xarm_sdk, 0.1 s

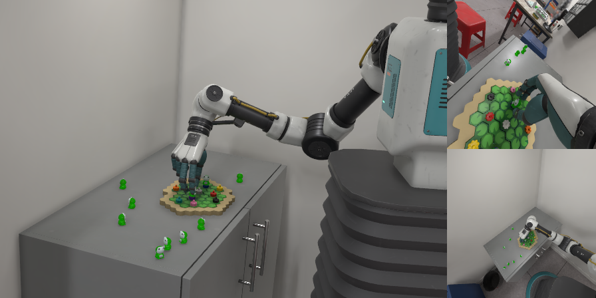R 458 -317 52, 0 1 -100, 33 94 0, 27, tips 14 24 124, 25 67 126, 6 65 125, -10 42 57, -22 40 52. Base. Camera 390 1076 607, 0 -95 -31, -100 -2 7
arm.set_servo_cartesian([457.8, -317.5, 51.6, 179.7, -0.2, 160.8])
arm.set_gripper_position(240)
arm.move_thumb(14.4, 23.7, 124.4)
arm.move_index(24.7, 66.6, 125.6)
arm.move_middle(5.6, 65.1, 124.8)
arm.move_ring(-10.3, 42.0, 57.3)
arm.move_little(-21.8, 40.2, 51.9)
base.move(0.0, 0.0, 0.0)

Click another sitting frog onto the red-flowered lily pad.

arm.set_servo_cartesian([458.5, -312.1, 69.9, 179.7, -0.2, 161.3])
arm.set_gripper_position(317)
arm.move_thumb(15.2, 21.0, 124.5)
arm.move_index(23.5, 71.9, 125.7)
arm.move_middle(5.6, 72.3, 125.7)
arm.move_ring(-9.3, 39.0, 62.3)
arm.move_little(-21.8, 39.2, 54.9)
base.move(-0.1, -0.1, 0.0)
